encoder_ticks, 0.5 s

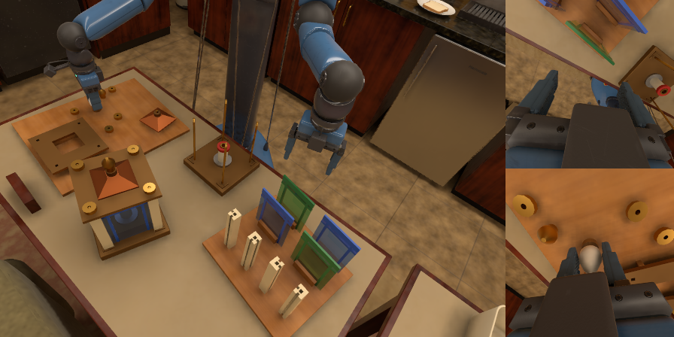R joints 19 3 73 0 -76 -166, 419 -331 45, 0 0 -100, 55 84 0, 37. L joints 21 16 89 0 -105 -21, 500 377 221, 0 0 -100, 0 -100 0, 94. Torso joints 836. Base. Camera 1026 358 765, -62 -13 -77, -36 93 13
2263,2087,2875,2049,1182,164,37,2288,2226,3060,2048,858,1808,94,836,0,0,2048

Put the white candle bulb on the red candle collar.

2259,2075,2925,2049,1144,168,0,2288,2225,3061,2048,858,1808,94,836,0,0,2048
